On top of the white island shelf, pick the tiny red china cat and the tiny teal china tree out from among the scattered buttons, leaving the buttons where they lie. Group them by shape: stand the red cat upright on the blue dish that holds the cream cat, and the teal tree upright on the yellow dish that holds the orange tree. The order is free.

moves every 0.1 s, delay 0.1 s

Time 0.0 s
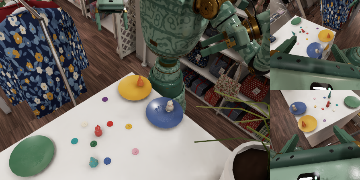C549 R478628447514563424407482468110e428611545 L557607384415553506529537588110e628642404

hold
R500502500 L500502500
R500509500e499515497 L499509500e508504503
R499517500e498528495 L499517500e511510504
R499523500e497533494 L499523500e509516504
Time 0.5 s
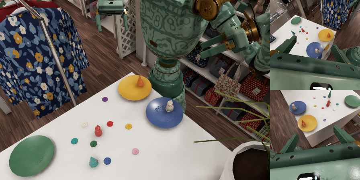C549 R477633447514564424407482468110e428617544 L556612384415553506529537588110e631644405

R500527499e497533495 L499526500e506521505
R501526500e497531495 L500525500e503522503
R501522500e497528495 L501522500e501521501
R500520500e496525495 L500521501e501519501
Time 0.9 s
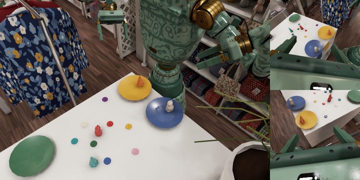C549 R477644447514563424407482468110e427631542 L556623383415553506529537588110e632654407

R500520500e496524495 L500520501e501519500
R500520501e496525495 L500520501e500519500
R500518501e496524494 L501518501e500518499
R501511501e495519492 L501512501e500514497
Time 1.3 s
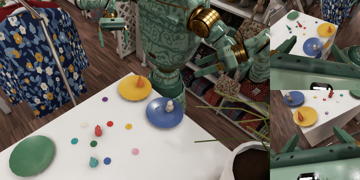C549 R477652447514563424407482468110e425641540 L556631384415553506529537588110e633662407

Re497510494 L501504501
hold
L501499501
R501501501
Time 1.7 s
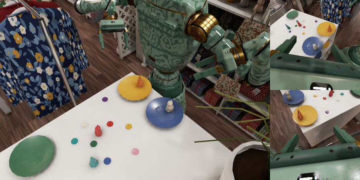C549 R477653447514563424407482468110e424644538 L557632384415553506529537588110e633664406

hold
L498501499500500500460
L494504497501498501460
L486508494501494503467
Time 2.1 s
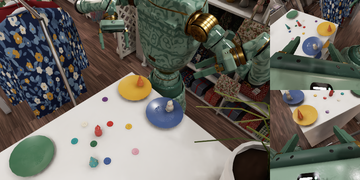C549 R477653447514563424407482468110e424644538 L555633383415552505528537589070e633664406

L475513488502490505500
L465517483503486506500
L461518479504484507500
L460517477505483507500
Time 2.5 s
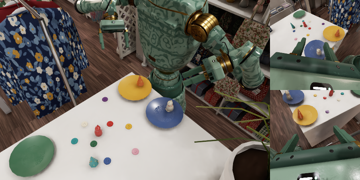C549 R477653447514564424407482468110e424644538 L542640376411546491508534594056e629670407

L460516476506483506500
L460515476507483505500e484503489
L460513475508483504500e482499484
L460512474508483503500e480494479
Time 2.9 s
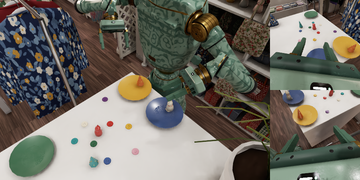C549 R477653447514563424407482468110e424644538 L522648364414542472480522595056e622671401

L461512473509483502500e476490476
L461512472509483501500e470490475
L462511472509483500500e462493476
L463511472510483499500e455497478
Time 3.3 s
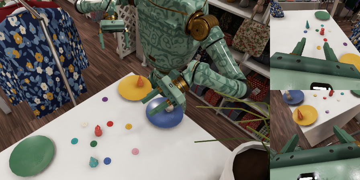C549 R477653447514564424407482468110e424644538 L504653352422547458457509590056e609667391

L463511473511484498500e449498481
L463511474510485496500e450491483
L464511475510485495500e454480483
L465511475510485494500e457470483
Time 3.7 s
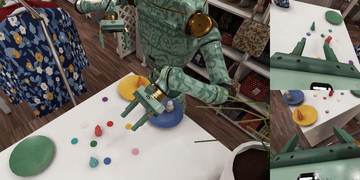C549 R477653447514563424407482468110e424644538 L490658342434557451440500580056e588663383

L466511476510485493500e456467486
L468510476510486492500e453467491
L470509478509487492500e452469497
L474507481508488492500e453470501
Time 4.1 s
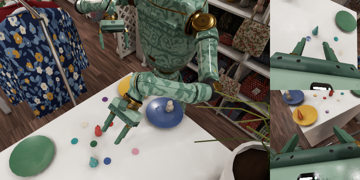C549 R477653447514564424407482468110e424644538 L475663332452571448425498566056e568649379

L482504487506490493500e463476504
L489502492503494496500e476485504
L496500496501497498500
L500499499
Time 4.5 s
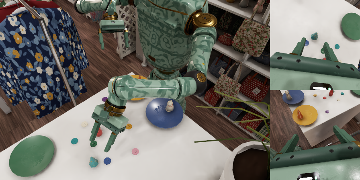C549 R477653447514563424407482468110e424644538 L470665328463577449419500559056e556642380

hold
hold
L498499504
L495499508500502500500e499496499
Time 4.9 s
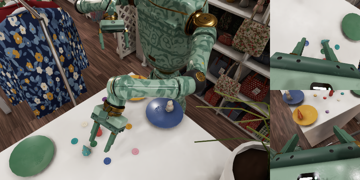C549 R477653447514563424407482468110e424644538 L469665329463577449419500559056e556642380

L493499511502505499500e499492499
L493498511503508498500e498489499
L492498513503510497500e497488500
L492498513503510497500e496488500
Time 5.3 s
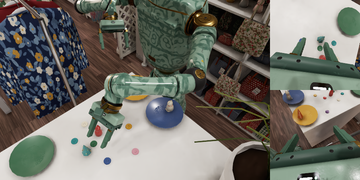C549 R477653447514563424407482468110e424644538 L466664333460580455425500567056e555637380

L492498512e496491500
L494498509501502500500e496494500
L496498506
hold
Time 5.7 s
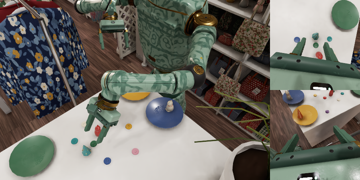C549 R477653447514563424407482468110e424644538 L463664337459581459429500571056e554635380

hold
hold
L498505498
L494512495
L488522490
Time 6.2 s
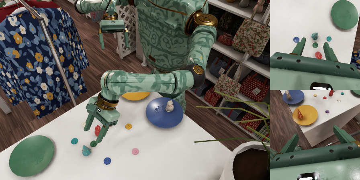C549 R477653447514563424407482468110e424644538 L462666336459581459429500571056e552636381

L485529486
L485528487
L488522490
L493514493
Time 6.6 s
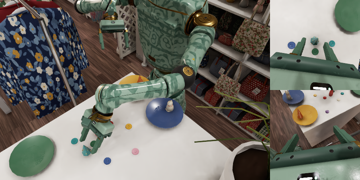C549 R477653447514564424407482468110e424644538 L456677331459582459429500571056e543640385

L496509496
L498504498
hold
hold
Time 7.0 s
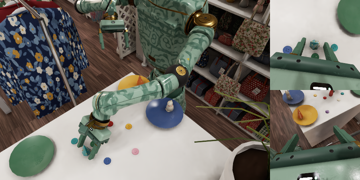C549 R477653447514563424407482468110e424644538 L455681329459581459429500571056e541641387

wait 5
L500498500
hold
L500499501
hold
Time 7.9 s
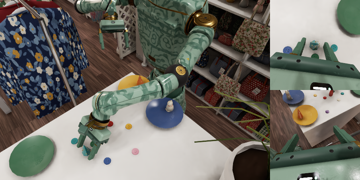C549 R477653447514563424407482468110e424644538 L454680329459581459429500571056e541640387

L501500500500500500465
hold
hold
hold
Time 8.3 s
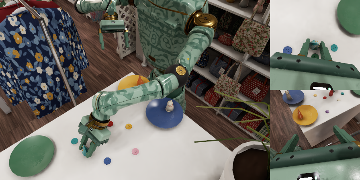C549 R477653447514563424407482468110e424644538 L455681329459581459429500571032e541640387

L500495501
L500489501
L502478503
L504466506
